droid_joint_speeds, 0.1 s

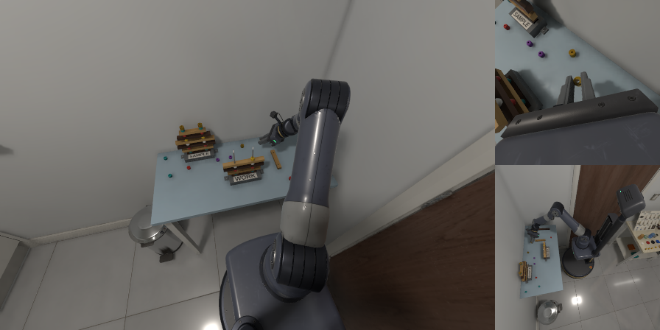R joints 25 57 74 56 57 62, 623 -93 75, 39 58 -71, 83 -56 1, 16. Torso joints 462. Base. Head -14 53. Camera 14 134 720, 59 -15 -80, -25 -97 0

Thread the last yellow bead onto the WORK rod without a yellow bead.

[-0.12, -0.68, 0.58, 0.11, -0.28, 0.35, 1.00, -0.001, 0.000, 0.000, 0.00, 0.00, 0.00]
